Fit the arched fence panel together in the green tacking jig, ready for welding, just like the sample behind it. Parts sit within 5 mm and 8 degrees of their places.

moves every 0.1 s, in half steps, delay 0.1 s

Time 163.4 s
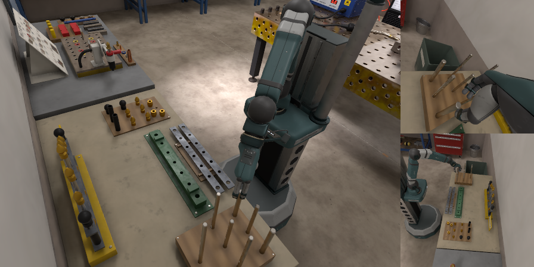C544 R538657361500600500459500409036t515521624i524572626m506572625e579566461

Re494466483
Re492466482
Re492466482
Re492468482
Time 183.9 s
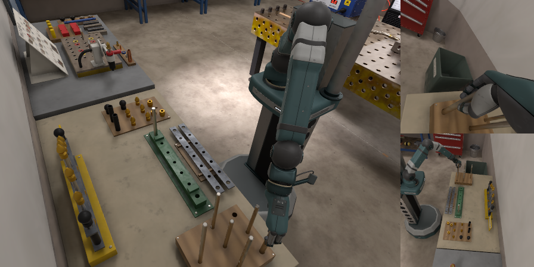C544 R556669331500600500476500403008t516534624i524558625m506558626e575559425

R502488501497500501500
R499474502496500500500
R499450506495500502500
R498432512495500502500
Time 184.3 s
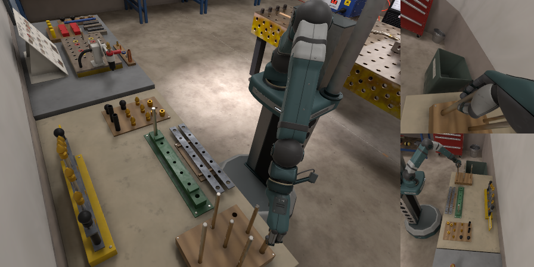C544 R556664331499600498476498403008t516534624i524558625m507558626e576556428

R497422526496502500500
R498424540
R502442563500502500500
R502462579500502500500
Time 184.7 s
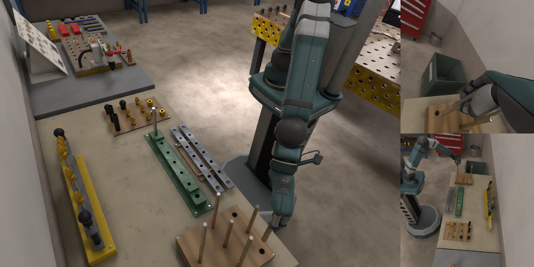C544 R556650338499600495475495403008t516534624i524558625m507558626e578546440

R496482589500506500500
R488496592503508499500
R470506588503512499500
R452512583502516501500
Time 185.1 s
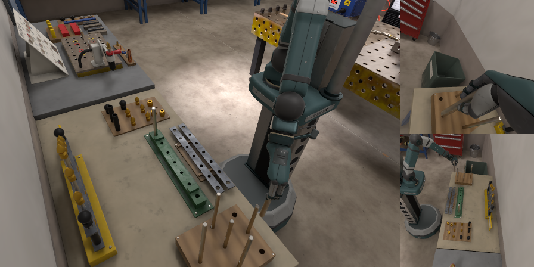C544 R555647356499600495471495404008t516534624i524558625m507557626e579539453

R436514579502518501500
R424514575502522501500
R417514568502522501500
R414514560502522501500t499509498m499493497
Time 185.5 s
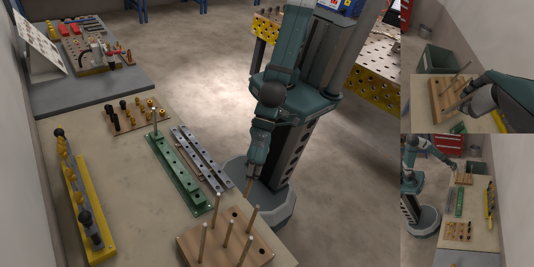C544 R540651374498600496456495410008t516534624i524558625m507557626e577537459

R410514544502522501500
R405514527500522500500
R402520512500520500500
R405524502500516500500
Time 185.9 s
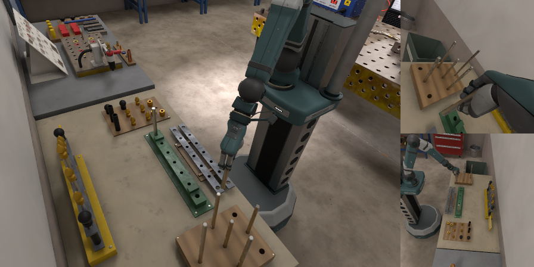C544 R524654380498600496444496417008t516534625i524558625m506557625e570539457

R418530500502512501500
R434534500499510502500
R456528501499508502500
R473520503
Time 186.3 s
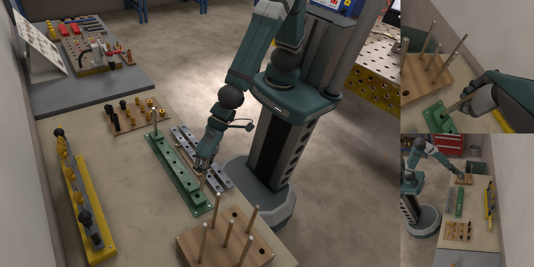C544 R509661380498600497437496423008t516534625i524558625m506557625e561544451

R489514503
R496512503
R499510502
R499510502
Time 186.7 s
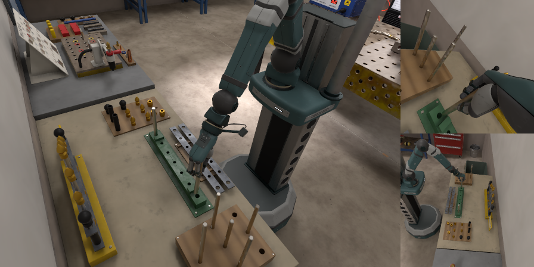C544 R506664380497600497436496423008t516534625i524558625m506557625e560545450

R499510502
R500508500
R500504500
hold
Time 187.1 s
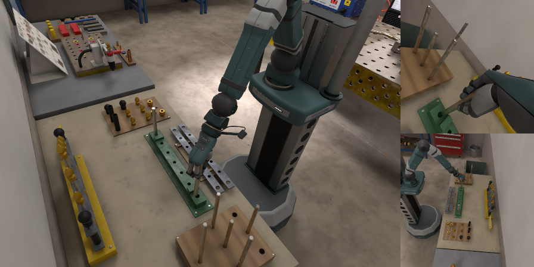C544 R506666380497600497436496423008t516534625i524558625m506557625e559546449

hold
R502500501
R504502500
R506504501
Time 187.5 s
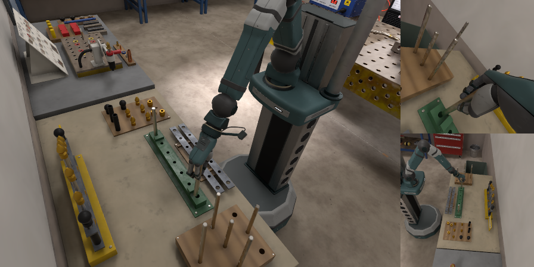C544 R507667380497600497436496423008t516534625i524558625m506557625e559546449

R508504502
R506504501500498500500
R504504500
R502506501
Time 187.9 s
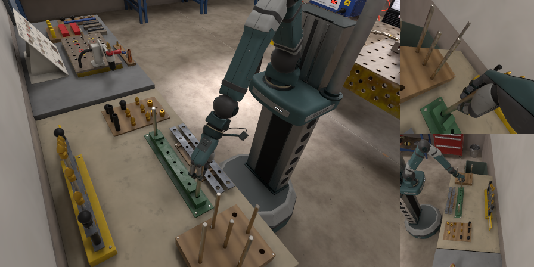C544 R508668380497600497437496423008t516534625i524558625m506557625e559547448

R502508501
R500508500
R500508500
hold
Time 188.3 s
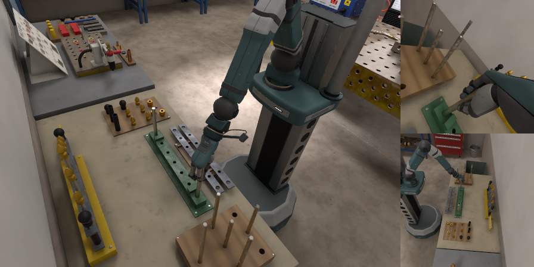C544 R508671380497600497437496423008t516534625i524558625m506557625e558548447

hold
hold
hold
R496504500500506496500
R489512499500510491500
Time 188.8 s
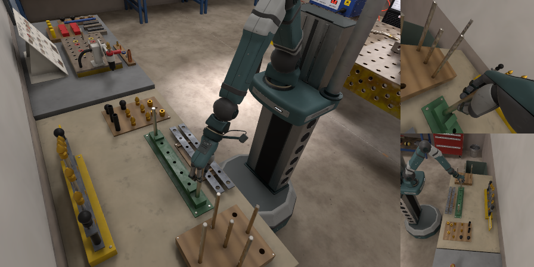C544 R508671380498600497436496423008t516534625i524558625m506557625e557548447

R491520500502508492500
R496524500t498510497i499497499
R498520499501502498500
R500514500
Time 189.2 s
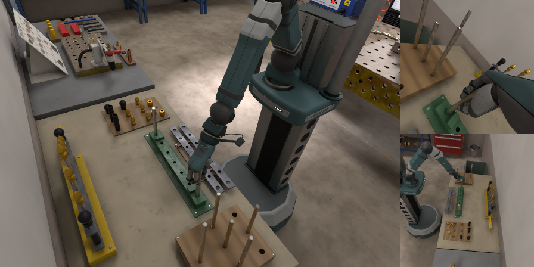C544 R507675380502600498433500426008t515534625i524558625m506557625e555551444

R499506502
hold
hold
hold
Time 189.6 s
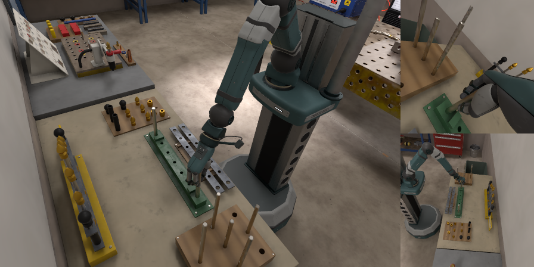C544 R506677380502600498432500426009t515534625i524558625m506557625e554552444

R500502500t500505498i500499499m500497498
Rt500499500i500500501m500499500
Rt500498500i500502500m500502500
Rt500496500i500504500m500504500
Rt500491500i500510500m500512500
Rt500487500i500516500m500516500
Rt500490500i500511500m500512500
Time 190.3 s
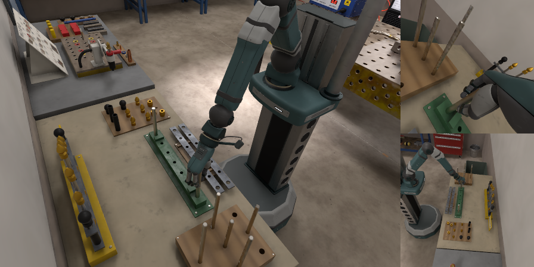C544 R506677380502600498432500426027t515525625i524567626m506568626e554552444

hold
hold
hold
hold
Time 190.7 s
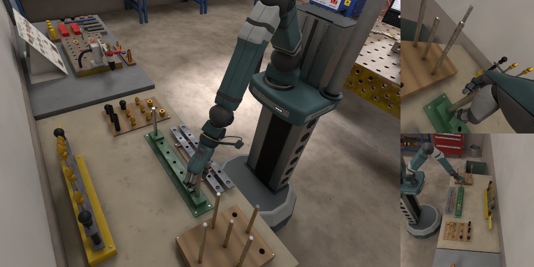C544 R506677380502600498432500426038t515520625i524573625m506574625e554552444

Rt500500499
R496490503
R487474507500502500500
R472462517500506500500
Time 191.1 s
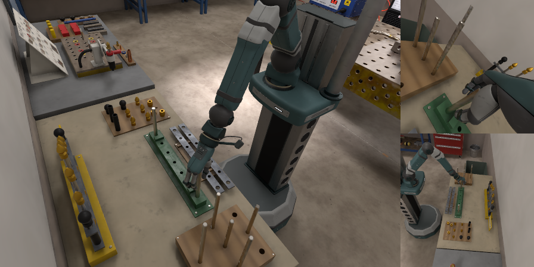C544 R505674381502600498432500427038t515520624i524573625m506574625e555551445

R456460530500510500500
R452476546502512501500
R458502564502514501500
R476522576502514501500
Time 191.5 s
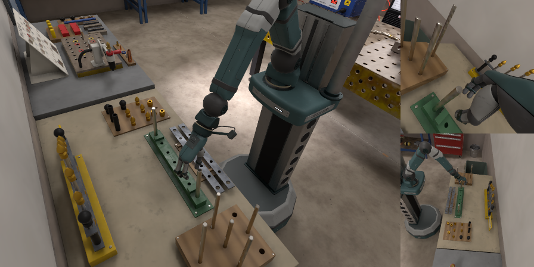C544 R498669388502600498427500432038t515520624i524573625m506574625e553548451

R495536584502512501500
R508544589502510501500
R512548589502510501500
R515548588502512501500
